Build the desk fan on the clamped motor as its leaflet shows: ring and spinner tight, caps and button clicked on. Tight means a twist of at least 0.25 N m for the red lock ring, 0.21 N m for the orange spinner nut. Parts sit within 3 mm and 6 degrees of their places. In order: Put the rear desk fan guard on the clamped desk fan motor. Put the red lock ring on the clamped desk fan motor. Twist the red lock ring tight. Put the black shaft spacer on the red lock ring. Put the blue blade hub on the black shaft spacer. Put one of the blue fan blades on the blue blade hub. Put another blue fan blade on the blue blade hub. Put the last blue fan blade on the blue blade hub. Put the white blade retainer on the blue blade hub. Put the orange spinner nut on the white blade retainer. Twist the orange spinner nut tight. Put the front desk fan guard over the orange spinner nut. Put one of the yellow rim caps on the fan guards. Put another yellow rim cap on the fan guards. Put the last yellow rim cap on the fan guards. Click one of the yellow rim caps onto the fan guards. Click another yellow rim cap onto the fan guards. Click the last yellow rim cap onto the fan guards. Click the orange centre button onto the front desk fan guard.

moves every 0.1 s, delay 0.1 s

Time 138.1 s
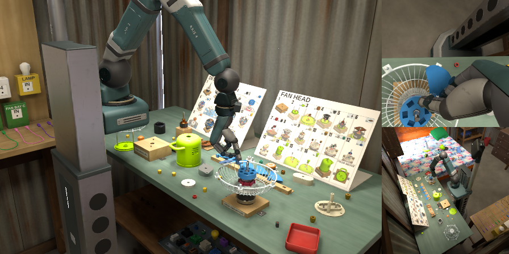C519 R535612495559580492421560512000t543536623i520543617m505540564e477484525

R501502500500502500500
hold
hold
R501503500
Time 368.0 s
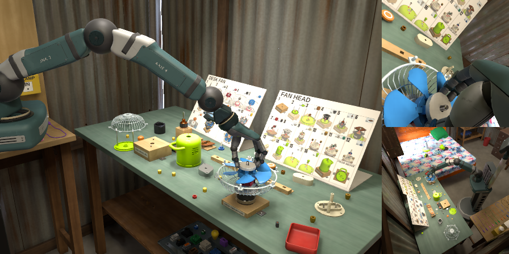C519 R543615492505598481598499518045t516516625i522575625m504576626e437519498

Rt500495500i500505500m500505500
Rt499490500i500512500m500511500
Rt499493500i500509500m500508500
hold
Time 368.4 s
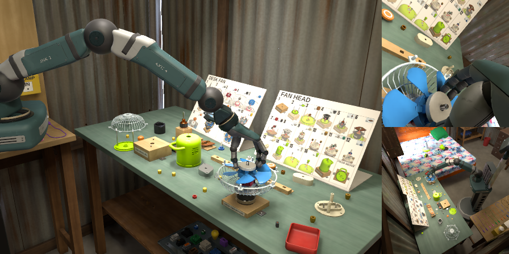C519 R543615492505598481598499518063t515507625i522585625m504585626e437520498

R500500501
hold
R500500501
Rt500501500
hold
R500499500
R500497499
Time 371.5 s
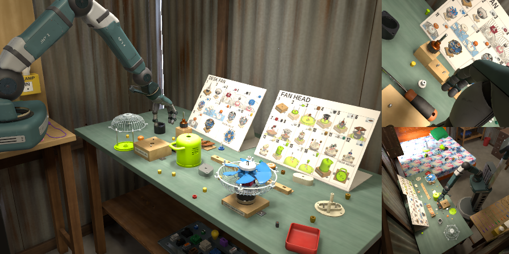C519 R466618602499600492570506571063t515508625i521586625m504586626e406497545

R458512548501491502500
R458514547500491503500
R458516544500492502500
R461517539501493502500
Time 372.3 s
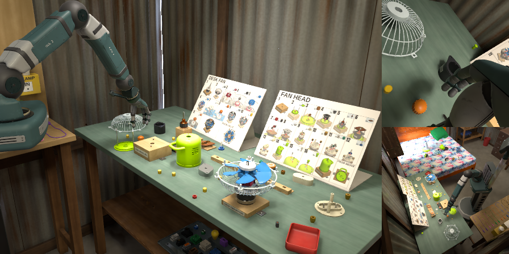C519 R437631633496600492553509584063t515508625i521586625m504586626e397508564

R494504505501499500500
hold
R499500500500500500500
hold
R500500500
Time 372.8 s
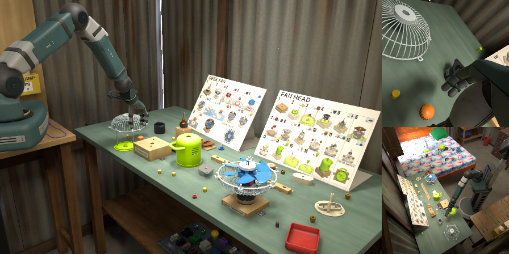C519 R436632634495600492552509585063t515508625i521586625m504586626e397509565

hold
R500496500
R500489500
R500477500
R500465499
R500456499
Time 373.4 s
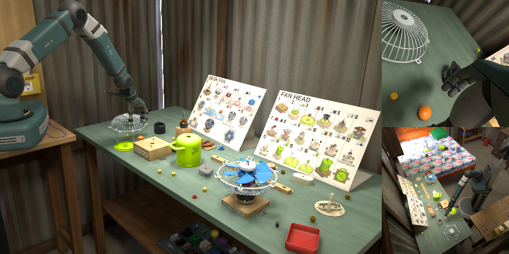C519 R436625635496600493552509585063t515508625i521586625m504586626e395503561

R500451500
R500450500
R500450500
R500450500
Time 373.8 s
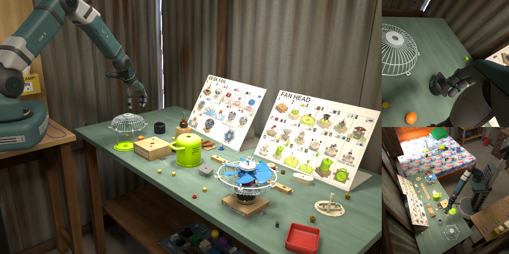C519 R436604634496600493552508585063t515508625i521586625m504586626e389492553

R500450500
R500454500
R500460500
R500473500
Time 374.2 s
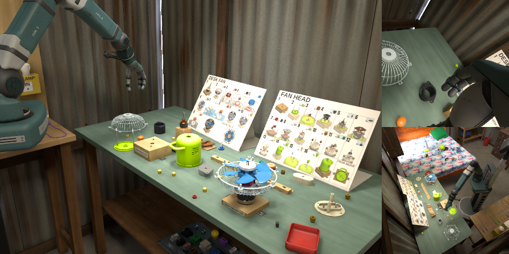C519 R436583634496600493552508585063t515508625i521586625m504586626e385485546

R500485500
R501494501
R500498500
hold
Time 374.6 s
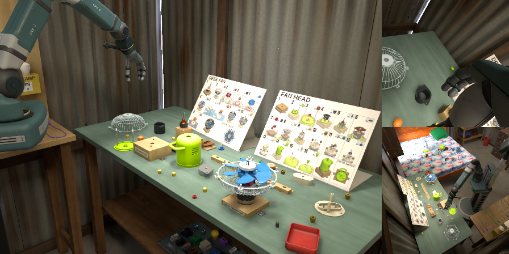C519 R436577635495600492552509585063t515508625i521586625m504586626e384484544

R500500500
hold
B505500501
B514500501
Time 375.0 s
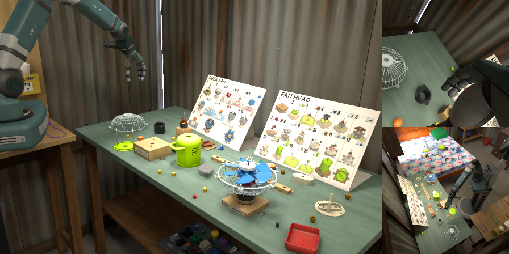C519 R436577635496600492552509585063t515508625i521586625m504586626e385484545

B524500501
B533500502
B542500503
B550500503
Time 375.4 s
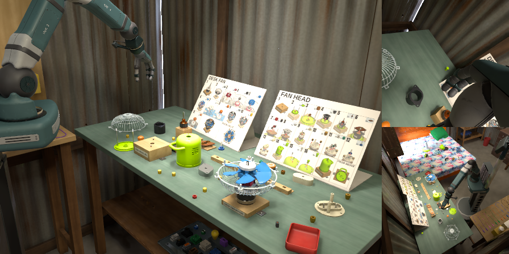C519 R449577638496600493552509585063t515508625i521586625m504586626e398484548

B556500502
B561500502
B565500501
B567500501
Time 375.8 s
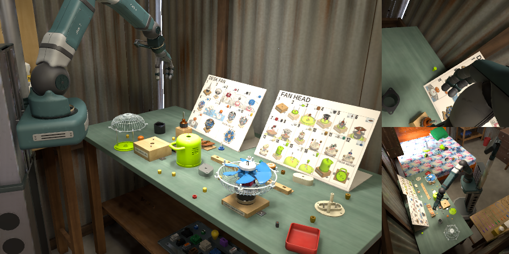C519 R471577645496600492552509585063t515508625i521586625m504586626e416484554

B568500501
B567500501
B565500501
B562500501
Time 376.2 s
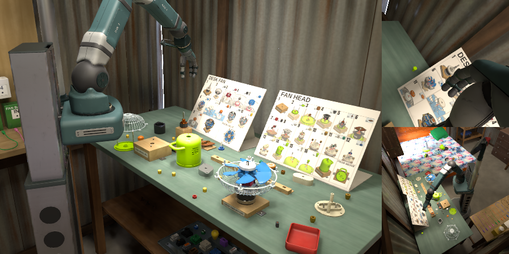C519 R502577655495600492552509585063t515508625i521586625m504586626e451484564

B556500501
B549500501
B542500501
B534500500
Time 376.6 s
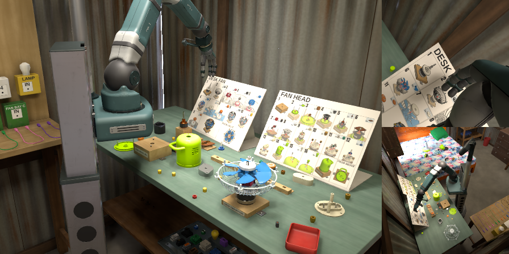C519 R523577661495600492552509585063t515508625i521586625m504586626e472484571

B524500500
B514500500
hold
hold
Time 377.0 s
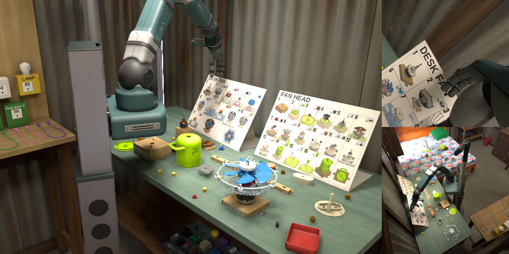C519 R529577664495600492551509585063t515508625i521586625m504586626e479484573

hold
hold
hold
hold
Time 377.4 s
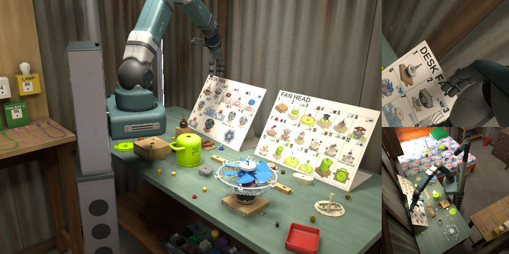C519 R530577663495600492552509585063t515508625i521586625m504586626e479484573

hold
R495500500500499500500
R488500500501498500500
R472499499501497500500
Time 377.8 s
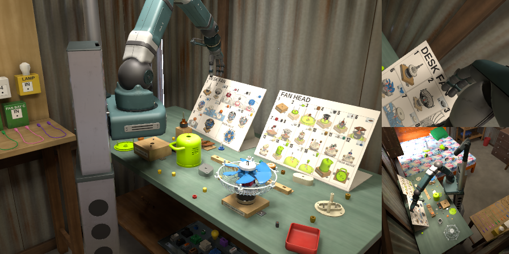C519 R527577663496600493551508586063t515508625i521586625m504586626e478483572

R457500498501495501500
R447503497502493501500
R442507495502493501500
R441511492502492501500
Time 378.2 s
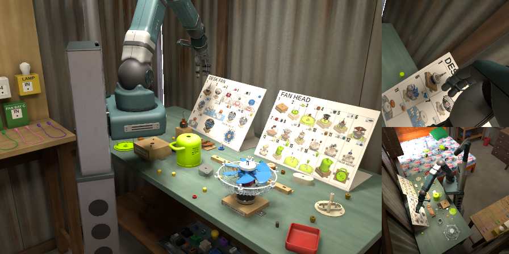C519 R506579662496600495542506590063t515508625i521586625m504586626e470478568

R441514489501492501500
R442517487501492502500
R443519485502493502500
R445523482502493502500
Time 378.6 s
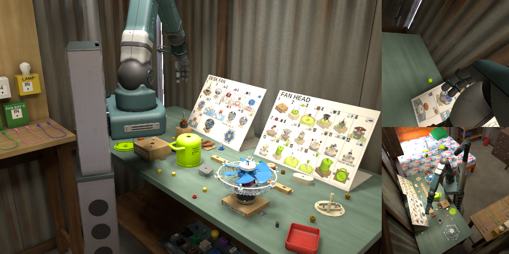C519 R482586656494600497531504595063t515508625i521586625m504586626e462475564

R447526480501492502500
R450529478501492502500
R452532477501493502500
R455535475501493502500
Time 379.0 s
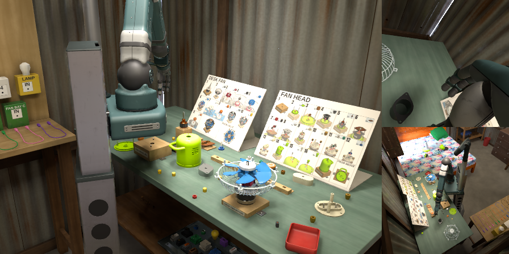C519 R461598647493600499520503598063t515508625i521586625m504586626e457476565

R459538475501493502500
R463541476502494502500
R467544476502495503500
R474543479501496502500
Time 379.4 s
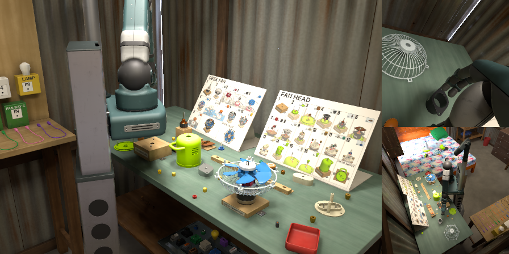C519 R445616637490599500511501599063t515508625i521586625m504586626e452481576

R481540484501497502500
R487532489
R492524493500499501500
R496514496
